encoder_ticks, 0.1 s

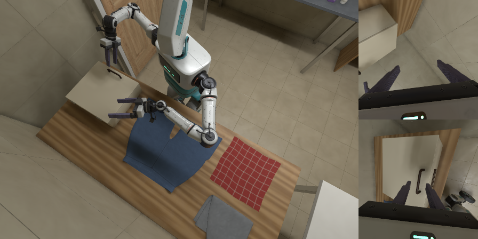R joints 104 94 -73 130 100 -86 108, 388 -349 204, 47 17 -86, -81 -30 -50, 51. L joints 94 52 -89 130 12 -39 53, 538 21 302, 77 -63 -6, 56 65 51, 128. Torso joints 269. Base. Camera 478 530 1119, -20 -27 -94, -78 63 -1
3233,3118,1217,3522,3189,1075,3272,51,3116,2639,1036,3526,2181,1602,2646,128,269,0,0,2048

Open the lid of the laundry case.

3232,3118,1217,3522,3189,1074,3272,51,3166,2597,987,3533,2118,1636,2671,128,269,0,0,2048
